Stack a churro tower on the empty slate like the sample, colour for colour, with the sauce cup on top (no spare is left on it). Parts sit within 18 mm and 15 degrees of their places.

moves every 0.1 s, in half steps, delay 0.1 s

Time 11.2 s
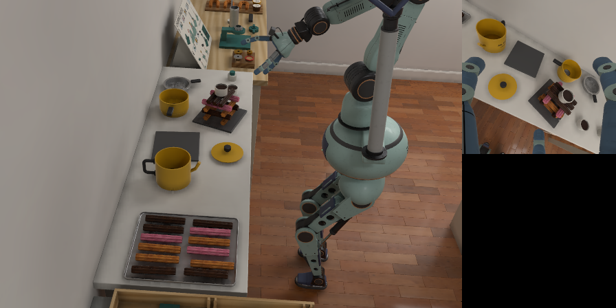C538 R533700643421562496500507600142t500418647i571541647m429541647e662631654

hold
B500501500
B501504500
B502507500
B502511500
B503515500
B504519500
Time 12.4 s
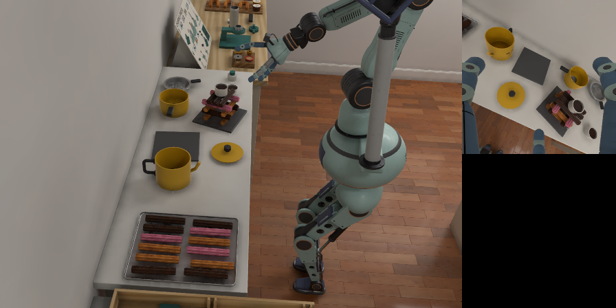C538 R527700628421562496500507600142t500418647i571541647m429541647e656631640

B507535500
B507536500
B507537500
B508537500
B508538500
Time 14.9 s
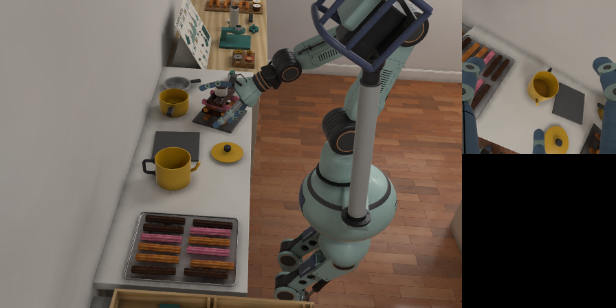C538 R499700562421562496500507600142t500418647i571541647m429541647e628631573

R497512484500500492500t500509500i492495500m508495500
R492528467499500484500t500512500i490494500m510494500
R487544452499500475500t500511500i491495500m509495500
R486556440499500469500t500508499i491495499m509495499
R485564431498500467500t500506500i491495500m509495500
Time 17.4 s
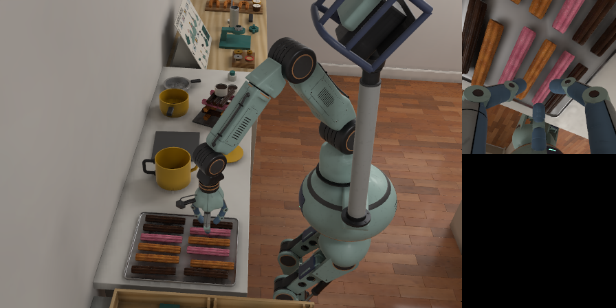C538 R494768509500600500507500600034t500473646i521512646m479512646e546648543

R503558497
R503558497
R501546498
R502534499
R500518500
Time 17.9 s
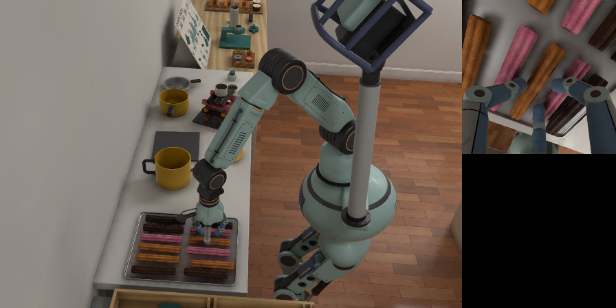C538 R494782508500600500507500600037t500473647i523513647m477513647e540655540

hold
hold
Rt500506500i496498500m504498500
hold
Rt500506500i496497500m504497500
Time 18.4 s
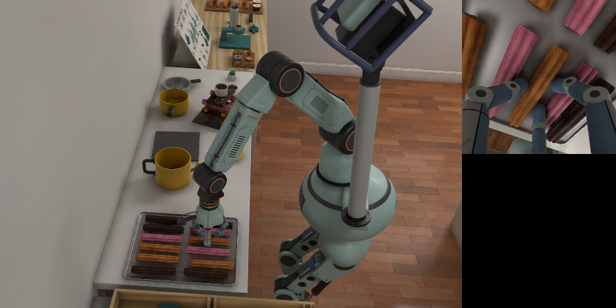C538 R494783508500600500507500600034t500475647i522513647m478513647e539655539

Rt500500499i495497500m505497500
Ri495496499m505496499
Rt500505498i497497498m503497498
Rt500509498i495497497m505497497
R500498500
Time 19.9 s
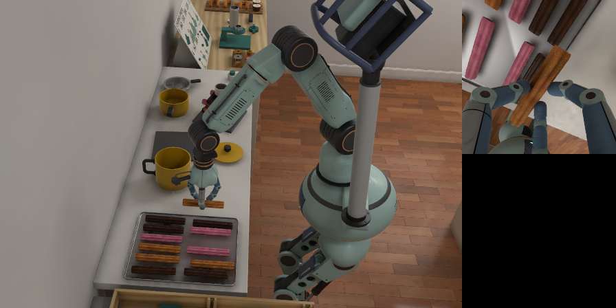C538 R489761530499600499506501600026t500478647i517512646m483512646e549643554

R471474599
R472478600
R473480602502498499500
R474484602
R473488602500498500500
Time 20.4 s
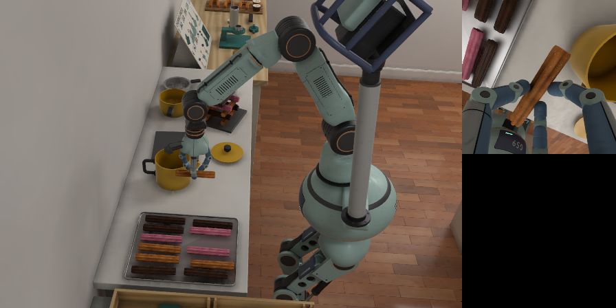C538 R481754558500600499504501600026t500478647i517512646m483512646e550641565

R473490602
R473492602502498501500
R473496602
R473500602502498499500
R473502604
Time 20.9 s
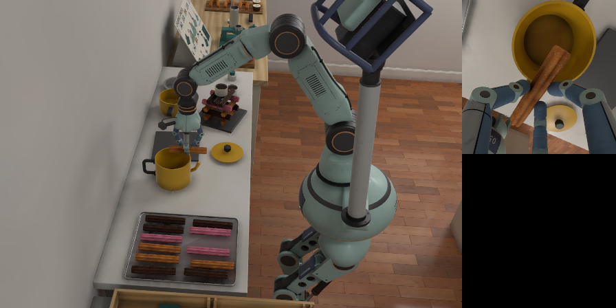C538 R474752586500600499503501600026t500478647i517512646m483512646e547644575

R473504604501498502500
R473508604501498502500
R473514602
R474520600502498499500
R476526599
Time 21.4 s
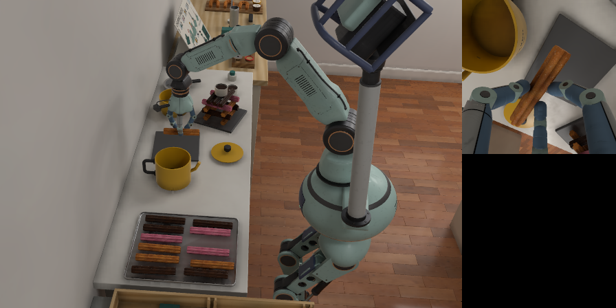C538 R466754614500600499501501600026t500478647i517512646m483512646e539652587

R475536597501498502500
R477544590501498502500
R481558575
R486566557
R491562532
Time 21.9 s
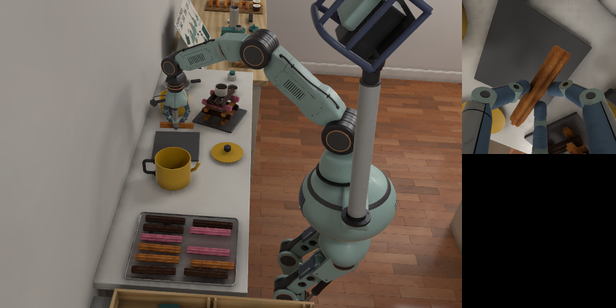C538 R460766638500600499499501600026t500478647i517512646m483512646e530668601

R498550513
R501528502
hold
hold
hold
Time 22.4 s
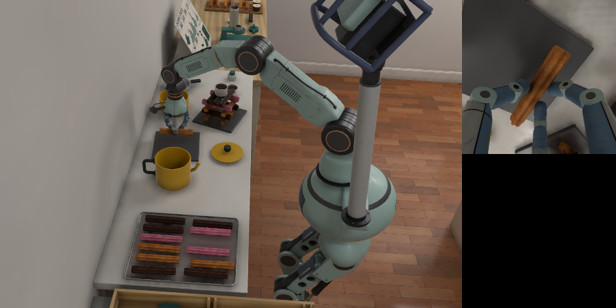C538 R459775641500600500499500600026t500478647i517512646m483512646e527675604

R502516499
R504532501
R505534503
R502524501t500505498i498496499m502496499
R500514500t500503498i500497499m501497499
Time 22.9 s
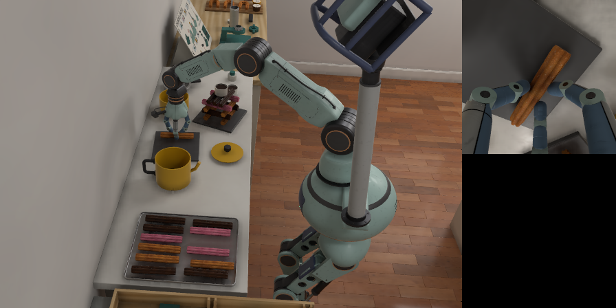C538 R460780641500600500499500600026t500478647i517512646m483512646e526677605

Rt500500499i503499500m497499500
Rt500498500i505501501m495501501
Rt500498500i505501501m495501501
Ri506501501m494501501
R499498498
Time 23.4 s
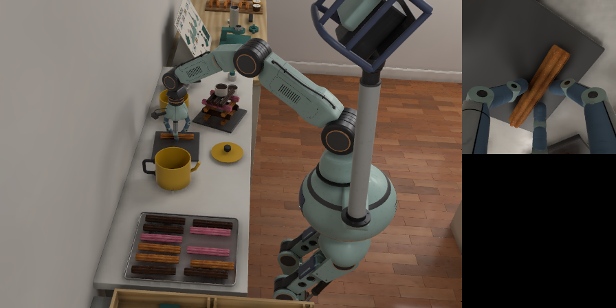C538 R460781641500600500499500600033t500475647i521513646m480513646e526678605

R499476498i504500501m496500501
R499452496t500498499i503501500m496501500
R499430484i501501500m499501500
R498420467t500499500i500501500
R497424442i499500500m501500500
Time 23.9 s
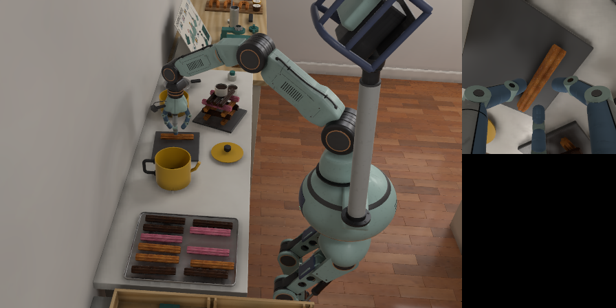C538 R460770638499600500499500600040t500473646i524514647m475514647e528673603

R497432421
R497446407499502498500
R498460403
R496470397500502500500
R496478397500502500500
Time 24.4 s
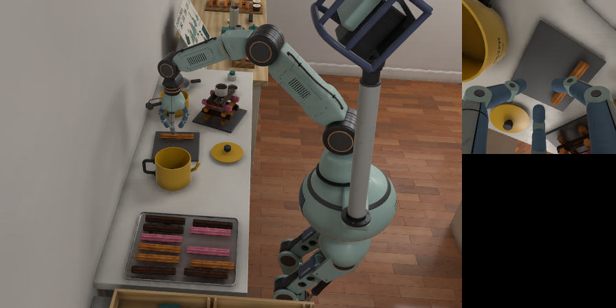C538 R459755615500600500500500600038t500473647i524513647m476514647e533660591

R497484394499504498500
R497488394
R497494394
R497498392498502501500
R496502390
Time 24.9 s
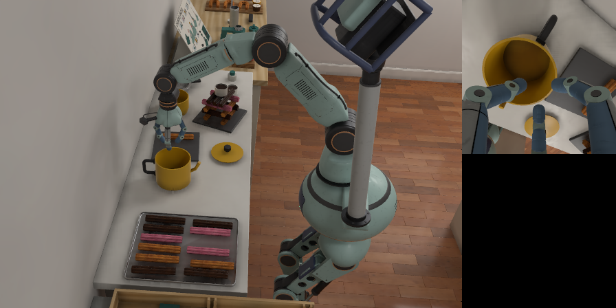C538 R459752586500600500503500600038t500473647i524513647m476514647e536654578

R495502395498502501500
R497506394500502500500
R499510392499502498500
R497512394498502499500
R497514392498504501500
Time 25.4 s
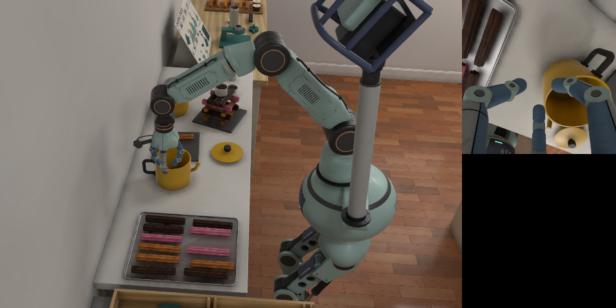C538 R458753557500600500505500600038t500473647i524513647m476514647e535654566

R497518394
R497520394500502500500
R497524394
R498526396498502501500
R498530398498502501500
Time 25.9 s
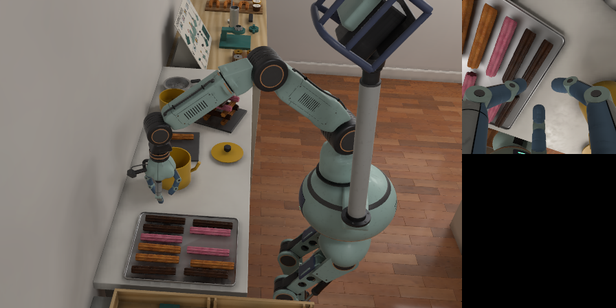C538 R457759528500600500507500600038t500473647i524513647m476514647e531659553

R498534403500502500500
R497542409500502500500
R498546419
R498544440
R499536463498502501500
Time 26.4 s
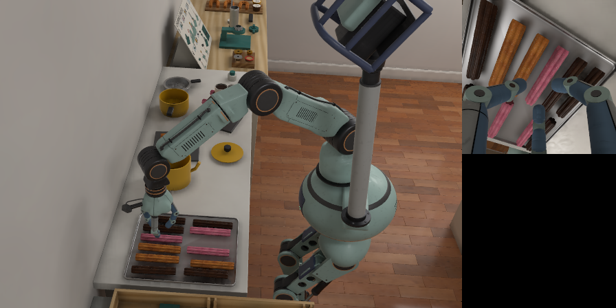C538 R456769504500600501509499600038t500473647i524513647m476514647e527670539

R501522481
R501508496
hold
hold
hold
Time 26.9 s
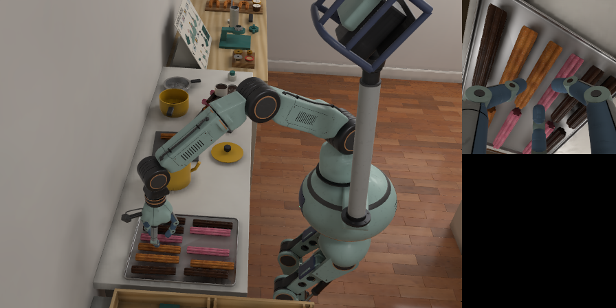C538 R456773500500600500510500600038t500473647i524513647m476514647e525674536

hold
R501524502
R501544502
R498546501
R498534501
R501520502
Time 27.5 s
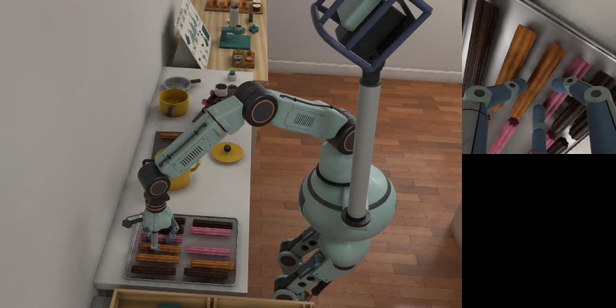C538 R456780500500600500510500600038t500473647i524513647m476514647e524677535

hold
hold
Ri496498500m505497500
Rm509495500
Ri495498500m504498500
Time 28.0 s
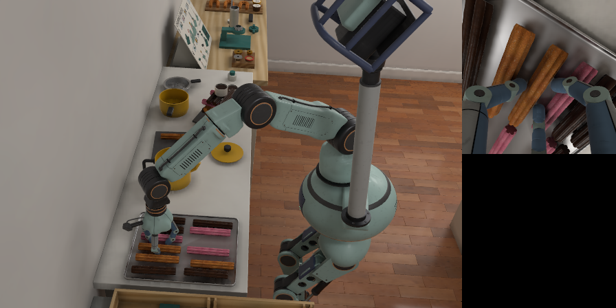C538 R456783501500600500509500600035t500473647i522512647m478512647e523679535

Ri495497500m505497500
hold
Rt500503499i498498498m504498498
Rt500505498i497498497m505497497
R499498498t500506499i496498498
R500492500i497498499m504497498
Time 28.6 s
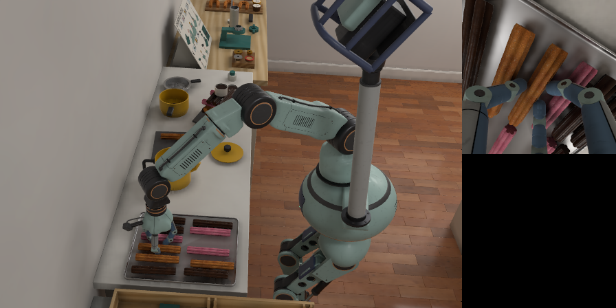C538 R456783501500600500509500600025t500474646i516509645m485510646e523679535

R500474500t500504499m503497499
R500456506500498500500
R500440527
R502434554
R502438575500498500500
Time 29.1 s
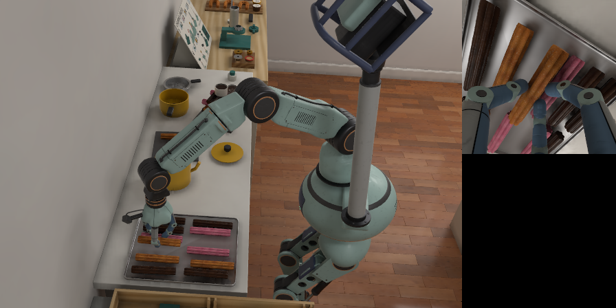C538 R456774503500600500509500600023t500475646i514509645m487509645e525673537

R501446587
R501454594500498500500
R502462596500498500500
R504466597
R504468601502498499500
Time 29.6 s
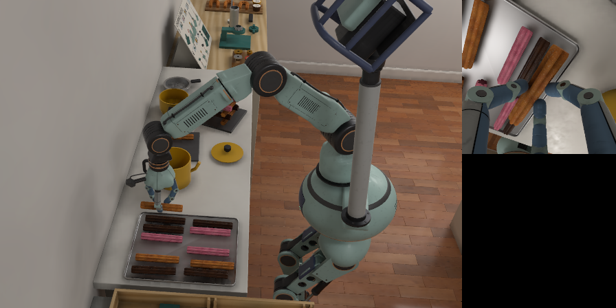C538 R457760526499600499507501600023t500475646i514509645m487509645e531660551

R503474599502496499500
R502476602
R502478604500498500500
R505482605500496500500
R505486605
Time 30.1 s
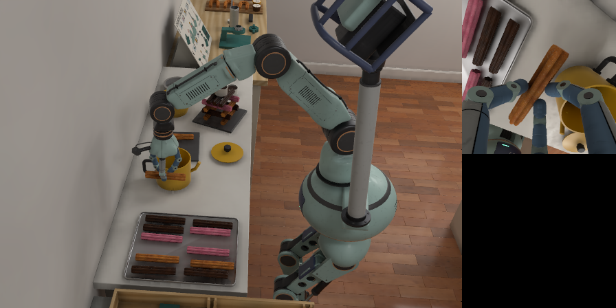C538 R458753554499600499505501600023t500475646i514509645m487509645e535654564

R503490606502498499500
R502494604502498499500
R502496604
R504502603500498500500
R504508603500496500500
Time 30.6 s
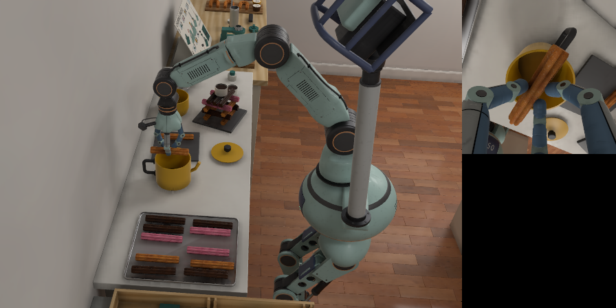C538 R459750583500600500502500600023t500475646i514509645m487509645e537652575

R503516606
R504526601502498499500
R504538595502498499500
R503552587
R503566566501498502500
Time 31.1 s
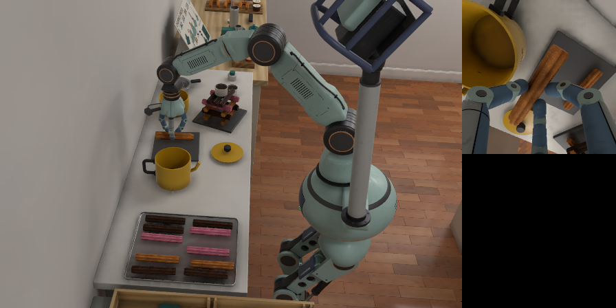C538 R460756611500600499500501600023t500475646i514509645m487509645e534658587

R503574545
R503566524
R500550506
R500528500
R500510500
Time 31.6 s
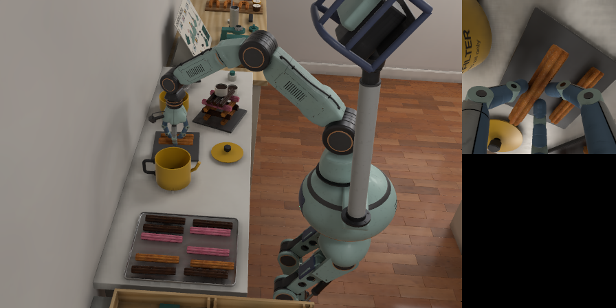C538 R460773621500600499499501600023t500475646i514509645m487509645e528667594

hold
hold
R500516500
R501530502
R501532502
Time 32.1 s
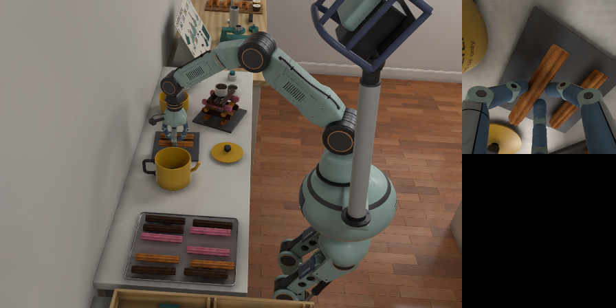C538 R460776621500600500499500600023t500475646i514509645m487509645e528668594

R500524500t500504499
R500514500t500503499i501499500m500499499
R500504500t500501500i505502501m495502501
R500500500t500499500i507503502m492503501
Ri507503501m492503501
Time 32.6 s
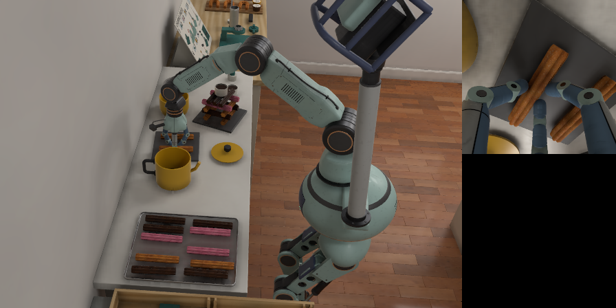C538 R460781622500600500499500600024t500475647i515510645m486510645e526671595

Rm493502501
R500496500i502501500m497501500
R500474500
R499450498t500498500i502501500m499501500
R499426490
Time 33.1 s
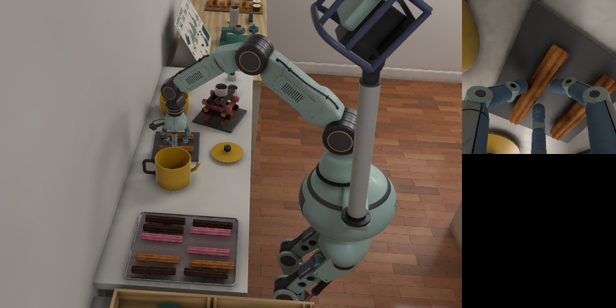C538 R460779622500600500499500600035t500474647i522513646m478512646e527669595

R497410478
R497408457
R497414436499502498500
R498432417499504498500
R496450405500504500500
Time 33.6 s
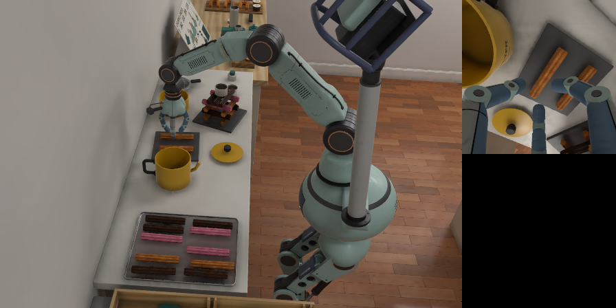C538 R460756612500600500499500600038t500473647i523514646m477513646e534658588

R496468397500504500500
R497484392
R495496389499504498500
R497504388
R497514388498504501500
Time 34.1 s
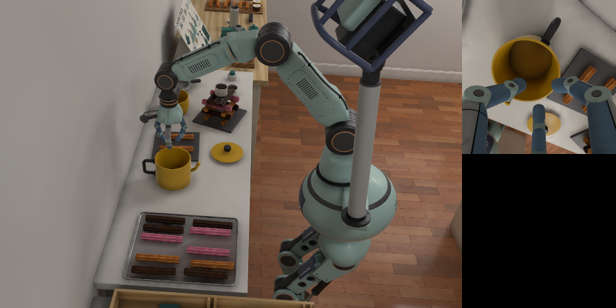C538 R459748584500600500503500600038t500472647i524514646m477513646e537652575

R498522390498504501500
R497530394
R498534396500502500500
R498542396500504500500
R499550400
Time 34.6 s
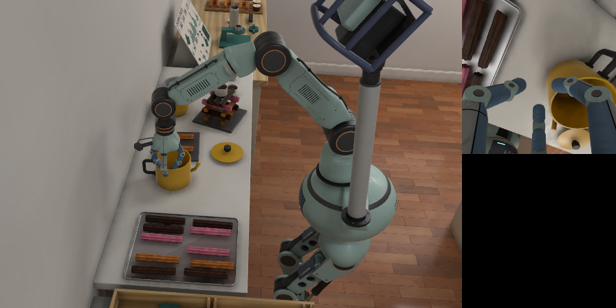C538 R459756552500600501506499600038t500472647i524514646m477513646e534655561

R498556411498502501500
R498558425498504501500
R499554448
R500546466
R500526485
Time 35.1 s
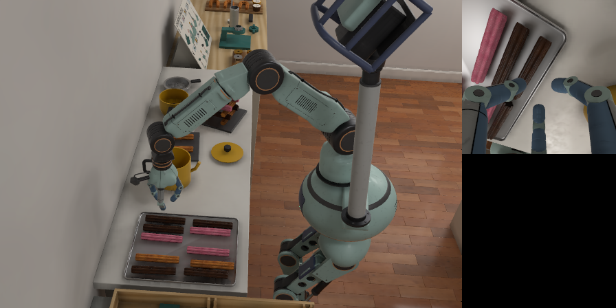C538 R458771532500600500509500600038t500472647i524514646m477513646e528664552

R499508498
hold
hold
R501524498
R503546497
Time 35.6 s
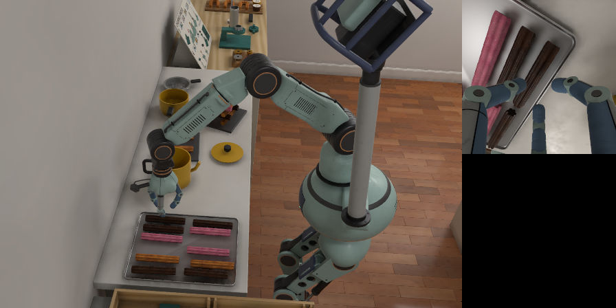C538 R458773531500600500509500600038t500472647i524514646m477513646e527664552

R503550497
R502536499
R500520500
hold
hold
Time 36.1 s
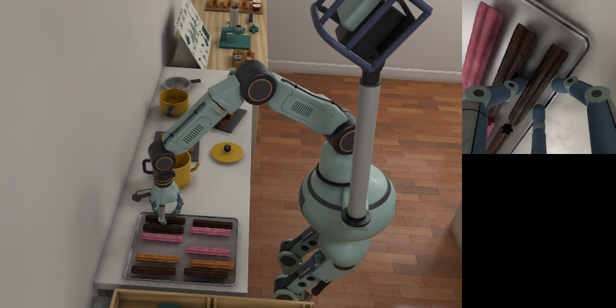C538 R458783530500600500509500600038t500472647i524514646m477513646e524669550

Rt500506500i495497500m504498500
Rt500510500i492495500
Rt500505500i496498500m504498500
Rt500499500i495497500m505497500
Rt500498499
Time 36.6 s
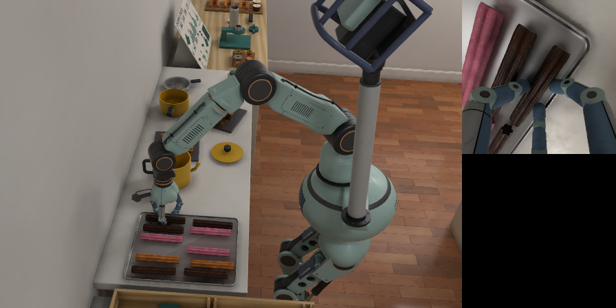C538 R458783530500600500509500600031t500477648i520512647m479513647e524669551

Rt500502499i498498499m503498499
Rt500508498i496497497m504497497
Ri496497497m504497497
R500500500
R500498500
R500492500
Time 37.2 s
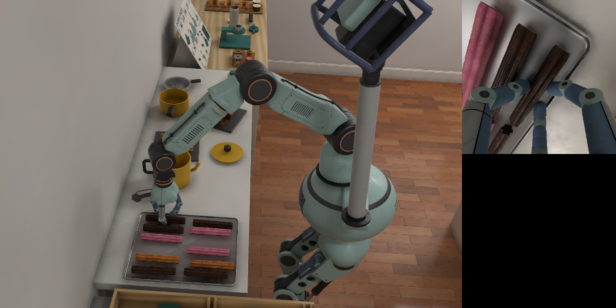C538 R458783530500600500509500600025t500477647i516511646m484511645e524669551

R500472500
R499450504500498500500
R497428518500490500500
R496416535500482500500
R494420556500474500500
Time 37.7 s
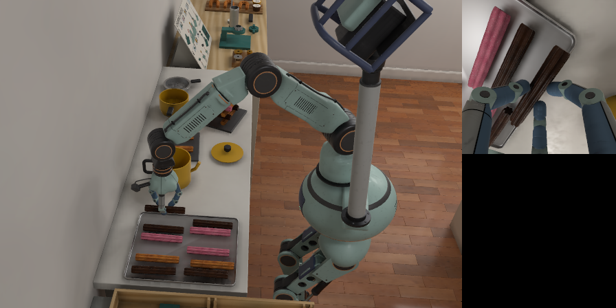C538 R458770533499600500503500600025t500478647i516511646m484511645e528664552

R492434571500466500500
R490450578500462500500
R491458580500462500500
R493468580500462500500
R492476578500462500500
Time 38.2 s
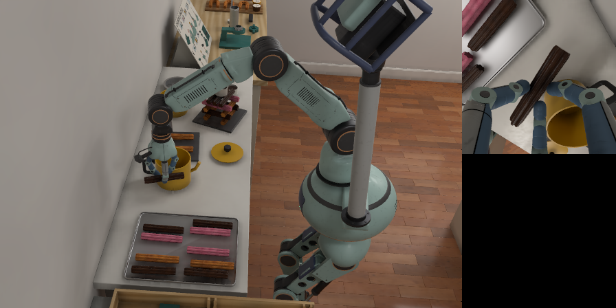C538 R456755553499600499472500596025t500478647i516511646m484511645e533656562

R491480580502462499500
R491484580502462499500
R492488578500462500500
R493492580500462500500
R493494580500462500500
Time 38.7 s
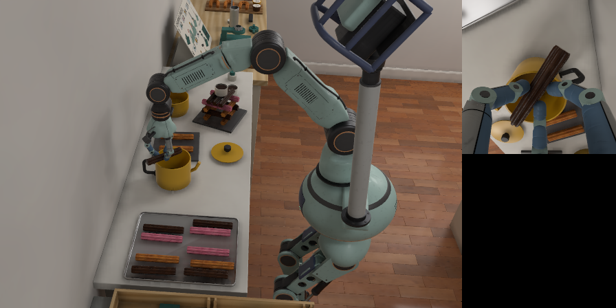C538 R454750574500600499439500579025t500478647i516511646m484511645e533655571

R492498578501462502500
R492502578501462502500
R492504578500462500500
R493506580500460500500
R493510580502462501500
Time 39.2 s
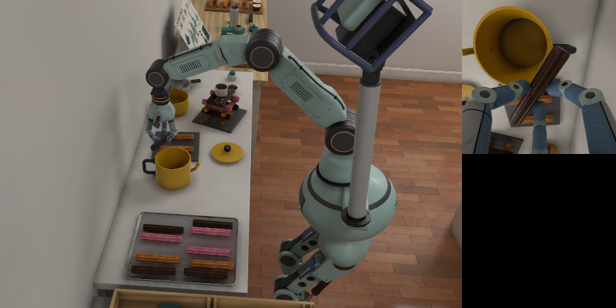C538 R452751598500600499413501550025t500478647i516511646m484511645e531660582

R492514578502462501500
R492518578500462500500
R492524578500462500500
R493532580501462502500
R495546573501464502500
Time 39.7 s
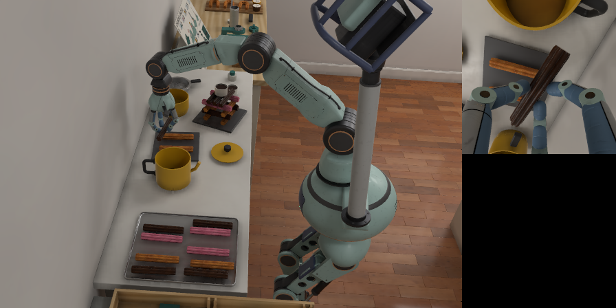C538 R450755617500600499402500519025t500478647i516511646m484511645e528666590

R494556564501468502500
R497558545500478500500
R499550523502488499500
R500528508
R500508500
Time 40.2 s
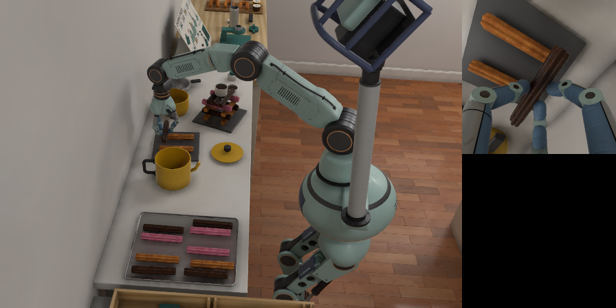C538 R449769630500600500400500498025t500478647i516511646m484511645e523678598

hold
hold
R500516500
R500532500
R500532500500502500500
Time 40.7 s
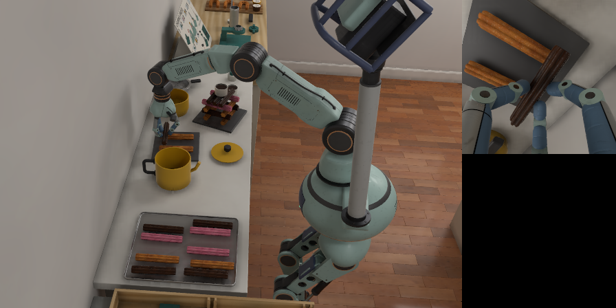C538 R449771630500600500400500498025t500478647i516511646m484511645e523678598

R500524500
R501514498t500503499i500498500m500498500
Rt500500499i503500500m497500500
R500500500t500497499i505502501m495502501
Ri506502501m494502501
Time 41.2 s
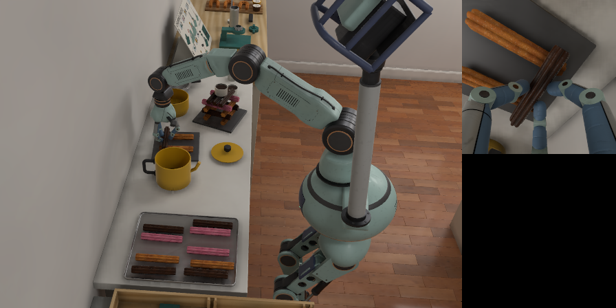C538 R449776630500600500400500499027t500477647i517511646m483511645e522681599

Rt500498500i505501501m495501501
R500496500
R500476500i501500500m499500500
R501454496t500499500i501501500m499501500
R501434481500508500500
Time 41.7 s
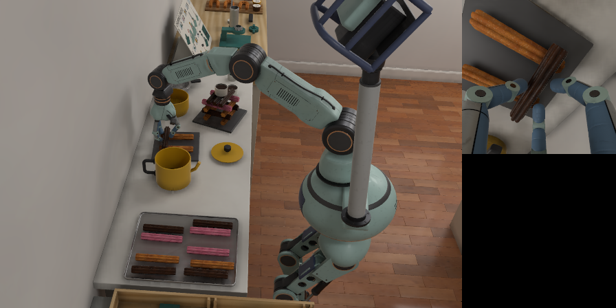C538 R449772630500600500400500499035t500474647i522513647m478513646e522680598

R501422462500518500500
R504430438500526500500
R506446423500532500500
R505460415499536498500
R505474415499538498500
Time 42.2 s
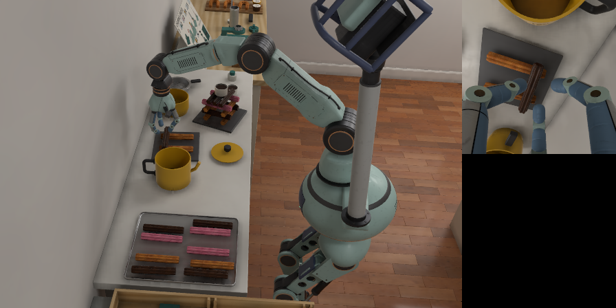C538 R450755615499600500402499521037t500474646i523513647m477513646e527667591

R505482415498538499500
R507486414498538501500
R506492417500536500500
R507496414499536498500
R505500415499536498500
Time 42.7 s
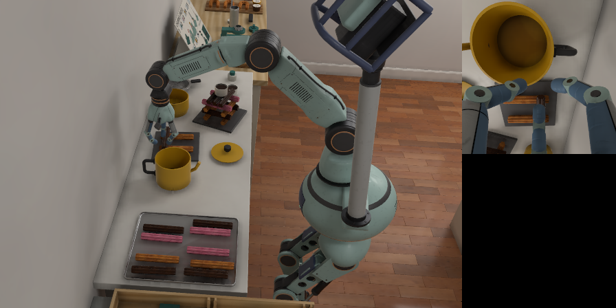C538 R452751592499600500415499553037t500474646i523513647m477513646e531659580

R505504415499538498500
R506506417500538500500
R508508416500536500500
R507510414498536501500
R505512415498538501500
